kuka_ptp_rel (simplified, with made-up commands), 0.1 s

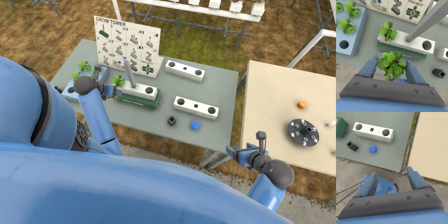R joints 13 -28 140 21 -86 142, 348 -198 204, 47 26 -84, 48 -88 0, 80. L joints 43 -5 122 15 -94 151, 406 439 206, 46 8 -88, 17 -98 0, 74. Torso joints 706. Base. Camera 85 19 891, 41 16 -90, 36 -93 0

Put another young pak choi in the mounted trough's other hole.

R: PTP_REL {A1 -0.33, A2 -0.12, A3 0.14, A4 -0.20, A5 0.10, A6 0.27}
L: PTP_REL {A1 0.22, A2 0.04, A3 -0.10, A4 0.15, A5 0.00, A6 -0.17}
L: GRIP(72.1)
SET_base({forward -1.6, left -1.4, turn_left -0.29})
